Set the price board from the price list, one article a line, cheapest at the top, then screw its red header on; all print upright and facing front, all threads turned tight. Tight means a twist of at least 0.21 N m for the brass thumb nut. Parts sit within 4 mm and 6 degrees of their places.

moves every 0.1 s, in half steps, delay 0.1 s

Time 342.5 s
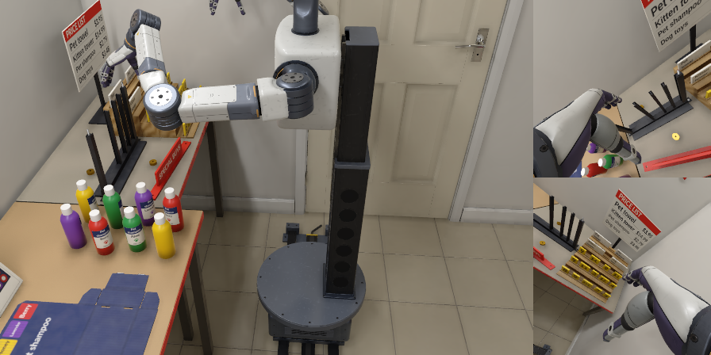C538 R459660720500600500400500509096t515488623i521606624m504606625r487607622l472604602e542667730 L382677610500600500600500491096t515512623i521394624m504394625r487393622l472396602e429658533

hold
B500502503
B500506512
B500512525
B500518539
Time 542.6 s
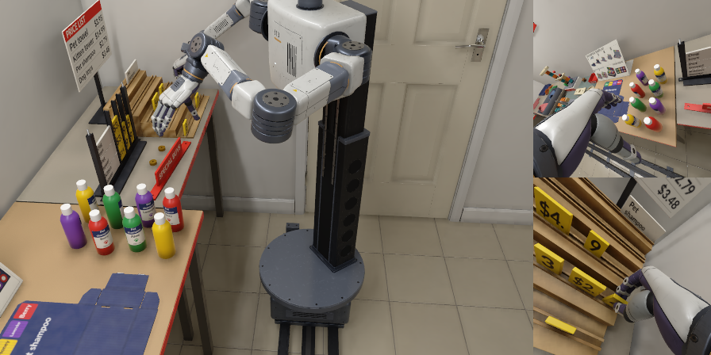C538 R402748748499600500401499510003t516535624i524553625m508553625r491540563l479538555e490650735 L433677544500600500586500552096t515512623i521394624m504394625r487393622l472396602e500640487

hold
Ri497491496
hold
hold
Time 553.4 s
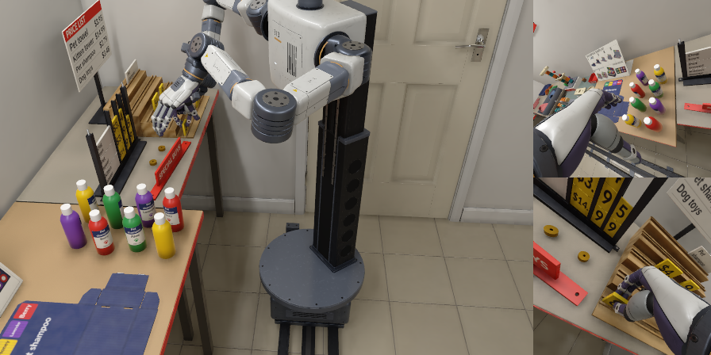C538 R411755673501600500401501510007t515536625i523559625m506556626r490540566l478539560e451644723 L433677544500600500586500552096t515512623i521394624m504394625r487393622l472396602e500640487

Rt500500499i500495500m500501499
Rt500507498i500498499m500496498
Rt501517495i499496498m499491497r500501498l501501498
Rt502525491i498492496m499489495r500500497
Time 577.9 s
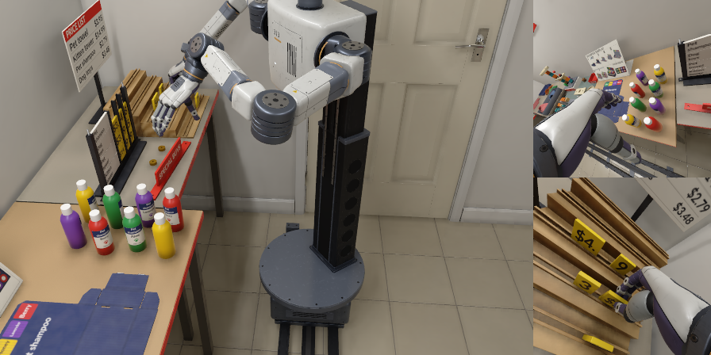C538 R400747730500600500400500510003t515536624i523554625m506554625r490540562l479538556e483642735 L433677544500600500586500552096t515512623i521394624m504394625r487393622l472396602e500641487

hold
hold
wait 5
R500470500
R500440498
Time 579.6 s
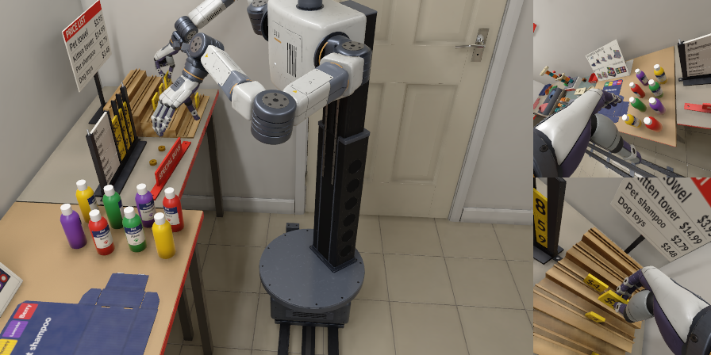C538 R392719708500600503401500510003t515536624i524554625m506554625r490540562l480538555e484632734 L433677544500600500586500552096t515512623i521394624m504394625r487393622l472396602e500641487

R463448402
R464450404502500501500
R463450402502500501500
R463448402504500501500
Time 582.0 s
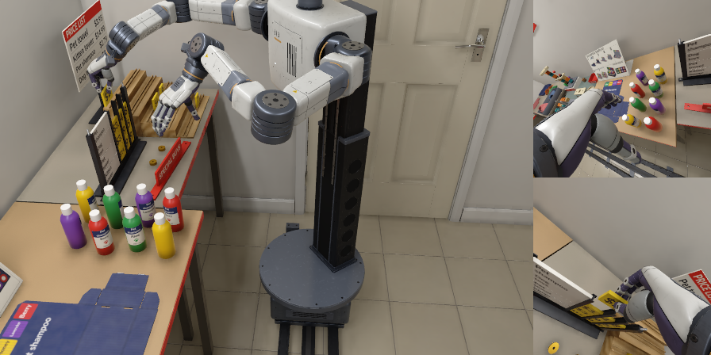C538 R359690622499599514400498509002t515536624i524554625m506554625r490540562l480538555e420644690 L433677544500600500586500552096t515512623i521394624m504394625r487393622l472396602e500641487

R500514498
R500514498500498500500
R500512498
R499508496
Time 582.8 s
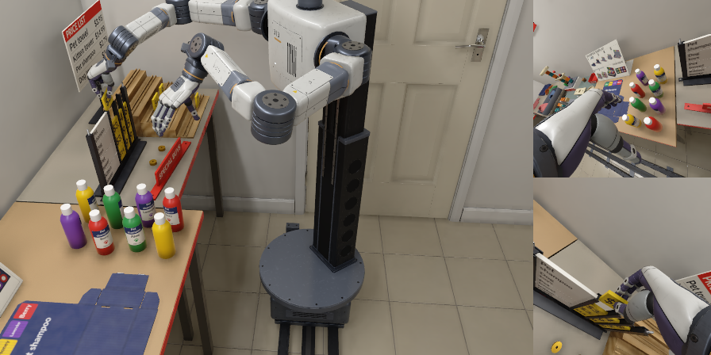C538 R359694621500599511400499507002t515536624i524554625m506554625r490540562l480538555e420645689 L433677544500600500586500552096t515512623i521394624m504394625r487393622l472396602e500641487

R501512512482500500500
R500526510488500501500
R501542504
R500556502
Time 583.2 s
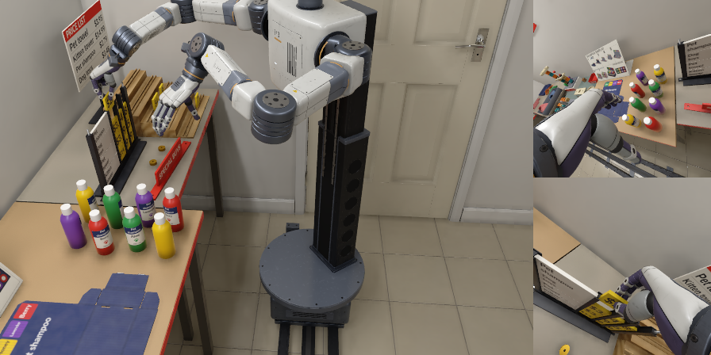C538 R359698623499600500400499507002t515536624i524554625m506554625r490540562l480538555e423647695 L433677544500600500586500552096t515512623i521394624m504394625r487393622l472396602e500641487

R500562500e499512496
R500542500
R500516500
hold
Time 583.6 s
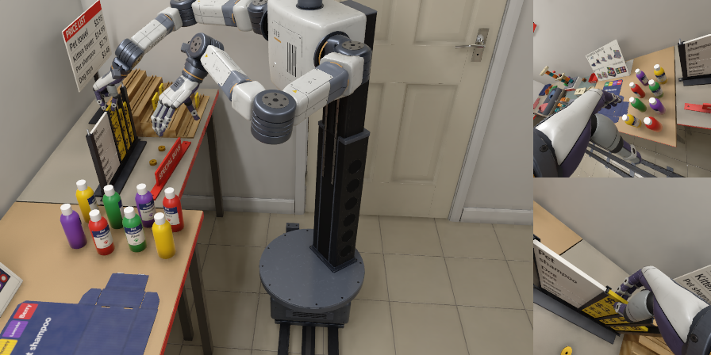C538 R359708623499600500400499507002t515536624i524554625m506554625r490540562l480538555e423649695 L433677544500600500586500552096t515512623i521394624m504394625r487393622l472396602e500641487

hold
hold
Rt501511496i499495498m500494497
Rt499500500i500499500m500499500
Rt500498500i500502500m500502500
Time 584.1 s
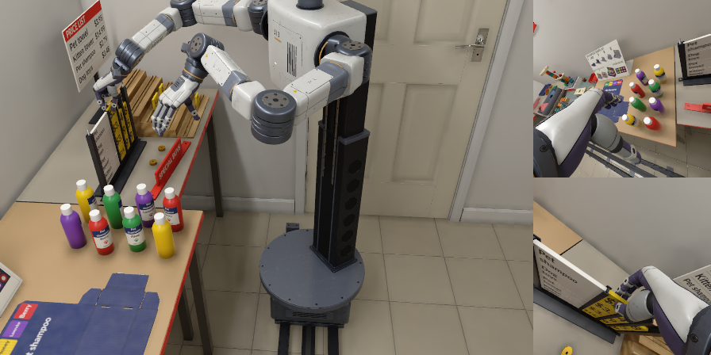C538 R359708623499600500400499507003t515536624i524554625m506554625r490540562l480538555e423649695 L433677544500600500586500552096t515512623i521394624m504394625r487393622l472396602e500641487

Rt500497500i500504500m500504500
Rt500491500i500513500m500513500r500500501l500500501
Rt500485500i500517500m500517500r500500502l500501503
Rt500490500i500512500m500513500
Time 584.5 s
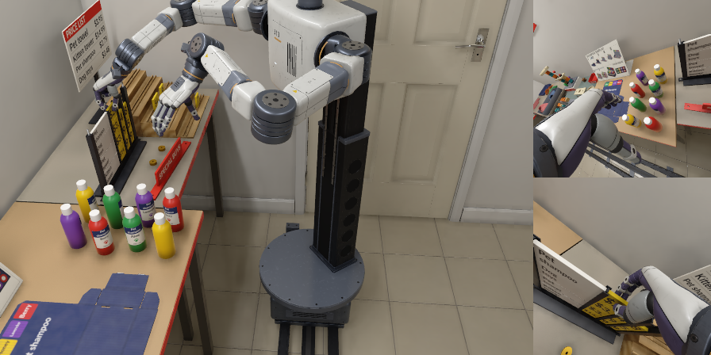C538 R359708623499600500400499507013t515531624i524560625m506559625r490540562l480538555e423649695 L433677544500600500586500552096t515512623i521394624m504394625r487393622l472396602e500641487

Rt500496500m500506500r500500502l500501503
Rr500500502
hold
R500484502l500500501
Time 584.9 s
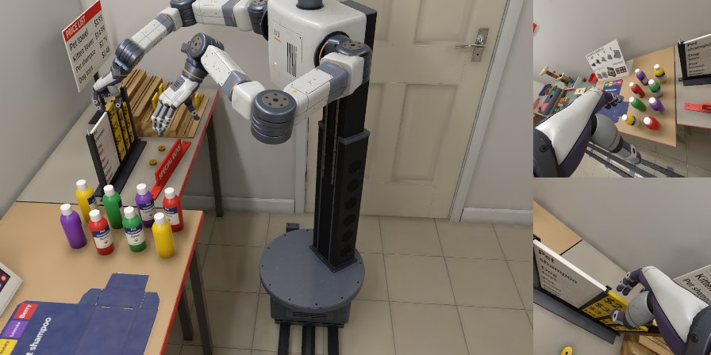C538 R359708623499600500400499507035t515522624i524572625m506572625r491540565l479539559e423649695 L433677544500600500586500552096t515512623i521394624m504394625r487393622l472396602e500641487

R501454504
R512434522
R530436552
R545452581
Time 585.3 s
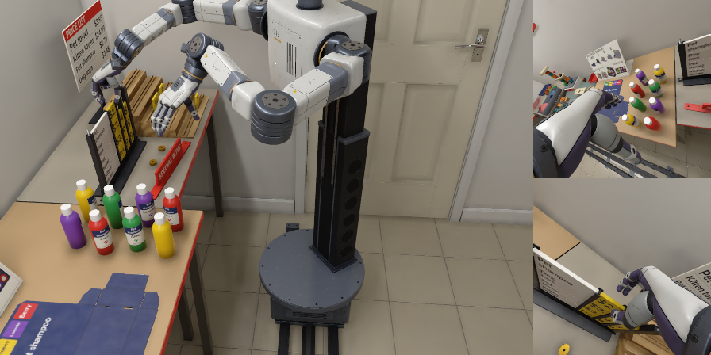C538 R360699626499600500400499507035t515522624i524572625m506572625r490540566l479539559e424647697 L433677543500600500586500552096t515512623i521394624m504394625r487393622l472396602e500641487

R554474600500502500500
R558490607
R560496609
R557508603
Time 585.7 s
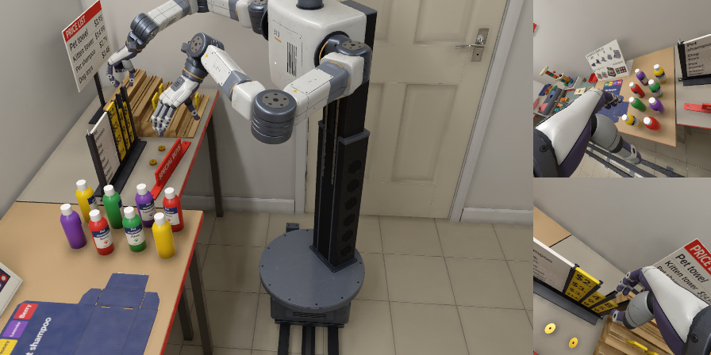C538 R371694645499600500400499508035t515522624i524572625m506572625r490540566l479539559e437643713 L433677544500600500586500552096t515512623i521394624m504394625r487393622l472396602e500641487

R555528597
R552548594e590484554
R551558595
R550560593500502498500
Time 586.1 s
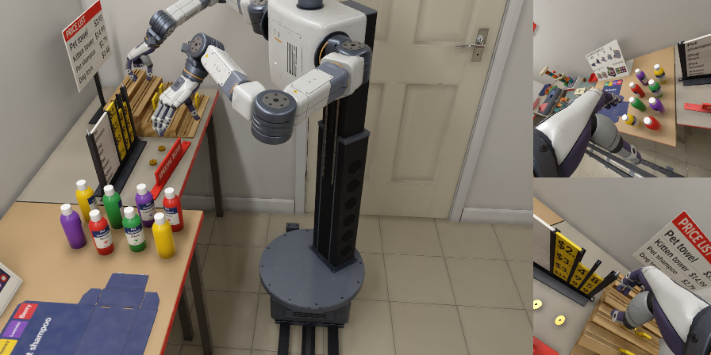C538 R382700665499600500400499508035t515522624i524572625m506572625r490540566l479539559e456638726 L433677544500600500586500552096t515512623i521394624m504394625r487393622l472396602e500641487

R552560592
R552560592
R550558593
R550560593
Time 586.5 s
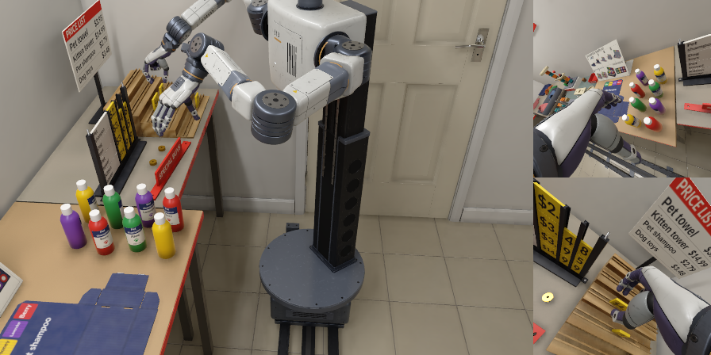C538 R392712683500600500400500509035t515522624i524572625m506572625r490540566l479539559e473634732 L433677544500600500586500552096t515512623i521394624m504394625r487393622l472396602e500641487

R550560593e565486511
R550560591
R551558595
R552558592
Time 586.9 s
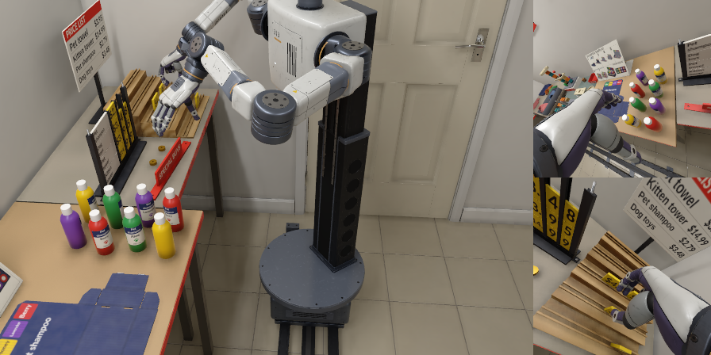C538 R402724701500600500400500509035t515522624i524572625m506572625r490540566l479539559e485631734 L433677544500600500586500552096t515512623i521394624m504394625r487393622l472396602e500641487

R552560594500502500500
R550560591
R550560591
R542560576
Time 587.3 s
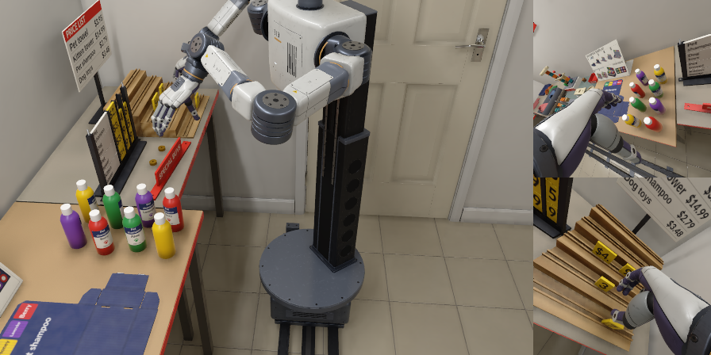C538 R412736720500600500400500509035t515522624i524572625m506572625r490540566l479539559e493631735 L433677544500600500586500552096t515512623i521394624m504394625r487393622l472396602e500641487

R530562552
R515550527
R504526509
hold
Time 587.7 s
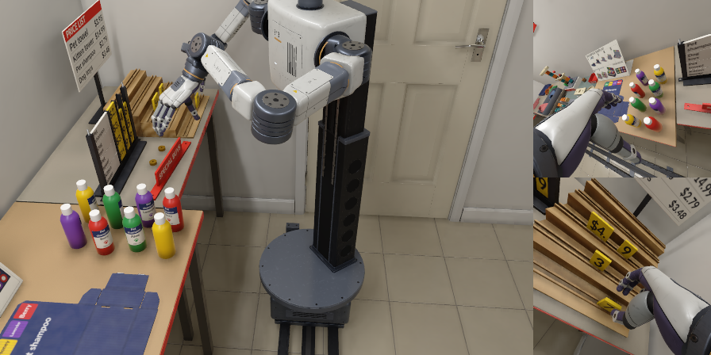C538 R417746729500600500400500510035t515522624i524572625m506572625r490540566l479539559e497638735 L433677544500600500586500552096t515512623i521394624m504394625r487393622l472396602e500641487

hold
hold
R500510500t500505500i500495500m500495500
R500522500501500498500
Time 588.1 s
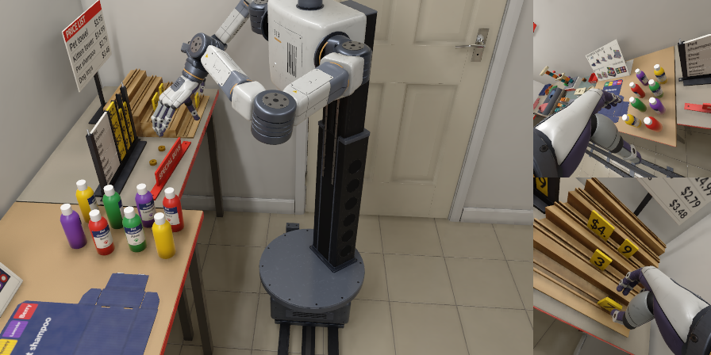C538 R417747729500600500400500510035t515522624i524571625m506572625r490540566l479539559e497638735 L433677544500600500586500552096t515512623i521394624m504394625r487393622l472396602e500641487

R500532500t500505500i500495500m500495500
R500534500t500504500i500495500m500495500
R500530500t500504500i500495500m500495500
R500520500t500504500i500495500m500495500
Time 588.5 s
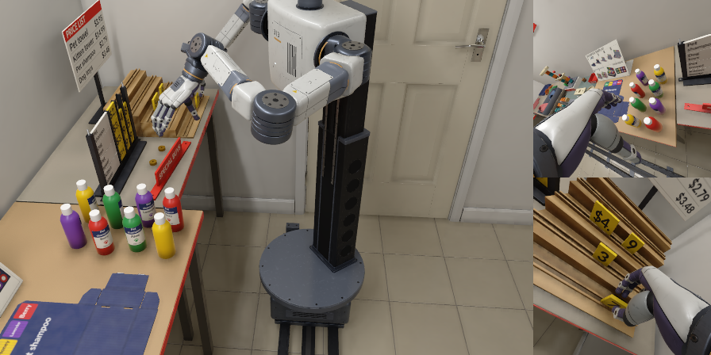C538 R417753729501600500400501510021t515528624i524564626m506565625r490540566l479539559e496643735 L433677544500600500586500552096t515512623i521394624m504394625r487393622l472396602e500641487

R500510500t500504500i500494500m500495500
Rt500504500i500494500m500495500
Rt500504500i500494500m500495500
Rt500504500i500494500m500494500
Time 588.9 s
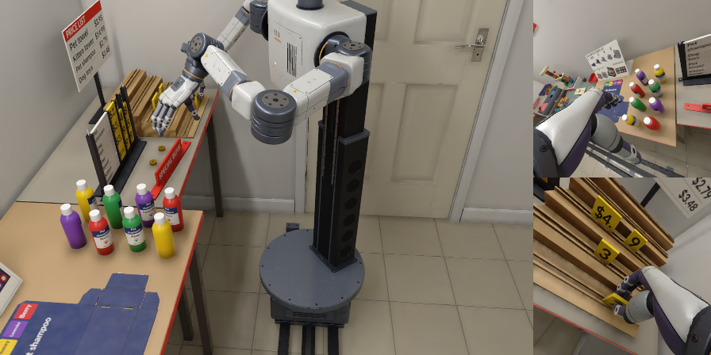C538 R417755729501600500400501509010t515533624i524557626m506558626r490540566l479539559e496646735 L433677544500600500586500552096t515512623i521394624m504394625r487393622l472396602e500641487

Rt500505500i500494500m500494500
Rt499500500i499499500m500494500
Rt501509497i498495498m500497498r500500499l500500499
Rt502519493i498492496m499494495r500500497l500500498
